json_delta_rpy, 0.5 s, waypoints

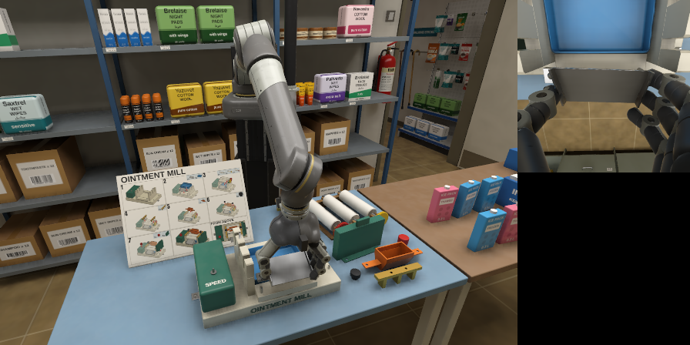R 703 190 144, -10 -2 -99, -36 93 2, 106, tips 0 -69 176, 30 59 178, 0 60 178, -30 47 178. Base. Camera 1247 193 664, -89 -13 -43, -13 99 -3

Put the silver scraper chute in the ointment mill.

{"arm": {"position": {"x": 0.3, "y": 0.4, "z": -20.2}, "rotation": {"roll": 0.4, "pitch": -0.7, "yaw": 2.5}, "grip": 0.60, "thumb": {"thumb_x": 0.0, "thumb_y": 16.1, "thumb_z": 1.0}, "index": {"index_x": 0.0, "index_y": -13.0, "index_z": -0.1}, "middle": {"middle_x": 0.0, "middle_y": -12.6, "middle_z": 0.0}, "ring": {"ring_x": 0.0, "ring_y": -0.3, "ring_z": 0.0}}}
